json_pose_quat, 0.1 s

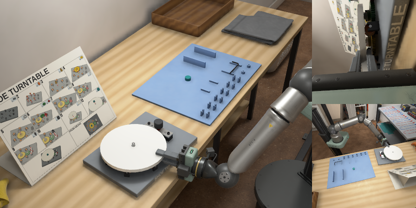R 775 -6 56, 59 -81 0, 0 0 -100, 12. Base. Camera 1254 827 1003, -39 -69 -61, -87 50 -1
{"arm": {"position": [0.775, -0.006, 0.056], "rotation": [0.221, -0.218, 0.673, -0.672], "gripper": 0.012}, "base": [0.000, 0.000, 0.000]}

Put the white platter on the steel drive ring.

{"arm": {"position": [0.775, -0.006, 0.057], "gripper": 0.024}}
